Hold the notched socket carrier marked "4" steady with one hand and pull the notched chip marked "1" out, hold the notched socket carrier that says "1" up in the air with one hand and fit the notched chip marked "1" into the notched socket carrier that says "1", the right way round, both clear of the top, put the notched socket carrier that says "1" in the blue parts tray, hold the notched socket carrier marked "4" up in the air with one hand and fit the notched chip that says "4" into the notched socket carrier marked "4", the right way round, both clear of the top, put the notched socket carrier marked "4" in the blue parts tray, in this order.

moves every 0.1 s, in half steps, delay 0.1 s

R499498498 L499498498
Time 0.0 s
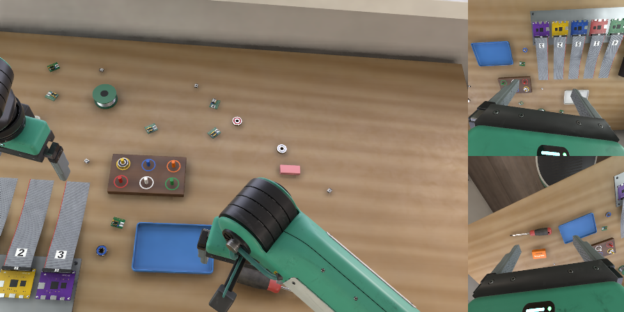C562 R514690298500600499403500525110e581648236 L426686338500600499403500525110e334645336

B503496497
B510485491
B519471483
B526460476
B529456473
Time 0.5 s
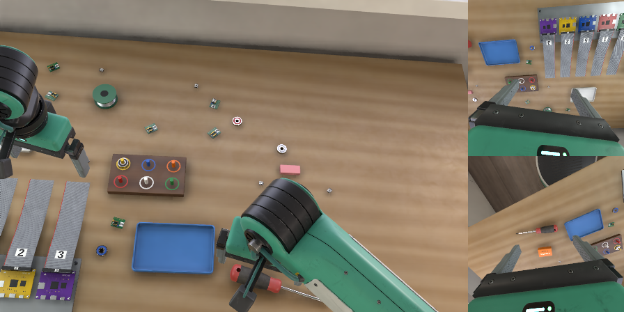C562 R533690298500600499405501530110e593648233 L447686342500600499405500530110e351645344

B527458474
L491496495 B522466479
B514480487
hold
hold
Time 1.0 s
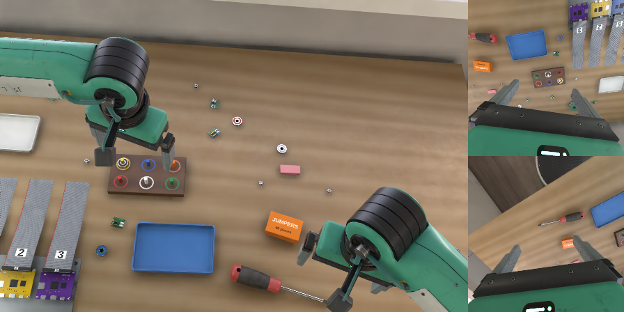C562 R551690297500600499406500535110e610648228 L467686345499600499406499535110e375645353

R492496500
hold
hold
hold
hold
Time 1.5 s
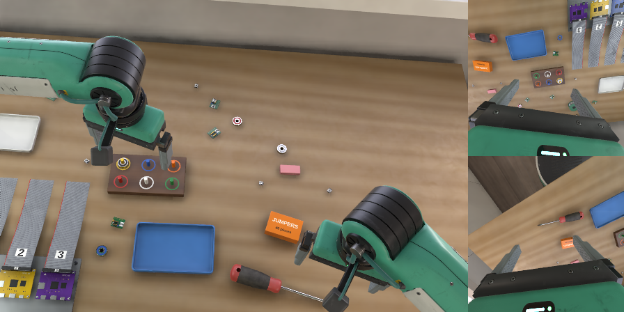C562 R551690297500600499406500535110e610648228 L467686345499600499406500535110e375645353

hold
R490502514496506501500 L498504508
R481508536491514504460 L504512522500500500460
R467516570485526508460 L508522544500498500460
R453522597480534511460 L509530561500498500460
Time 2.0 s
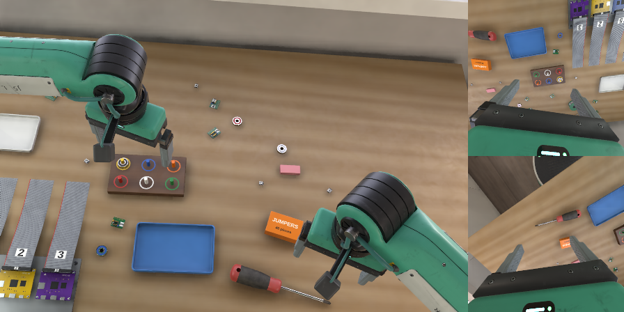C562 R547692304497600493410500544076e608646238 L468688350499600499406500534087e376647354

R446526607480538513465e456488621 L509536567500498500460
R445528611479540515500e452494615 L511536570501500498460
R448526608481542515500 L511534568502500499472
R447528610482542518500 L512534566
R447528610486540521500 L512536566502498501500
